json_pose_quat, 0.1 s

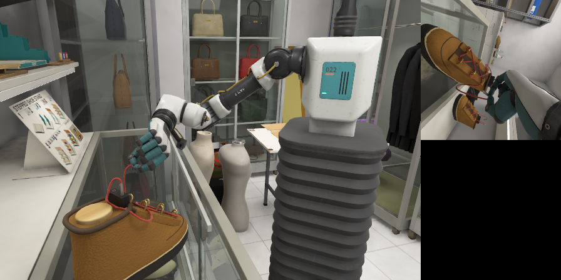R 541 -396 189, 81 -41 -43, 45 89 0, 0, tips 17 38 106, 20 53 108, 6 46 62, -11 44 56, -22 42 51. Base. Camera 998 20 446, -86 -41 -31, -43 90 0
{"arm": {"position": [0.541, -0.396, 0.189], "rotation": [0.520, 0.198, 0.822, -0.122], "gripper": 0.000, "thumb": [0.017, 0.038, 0.106], "index": [0.020, 0.053, 0.108], "middle": [0.006, 0.046, 0.062], "ring": [-0.011, 0.044, 0.056], "little": [-0.022, 0.042, 0.051]}, "base": [0.000, 0.000, 0.000]}

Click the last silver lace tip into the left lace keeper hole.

{"arm": {"position": [0.518, -0.409, 0.160], "rotation": [0.409, 0.214, 0.881, -0.100], "thumb": [0.019, 0.049, 0.099], "index": [0.021, 0.041, 0.100]}}
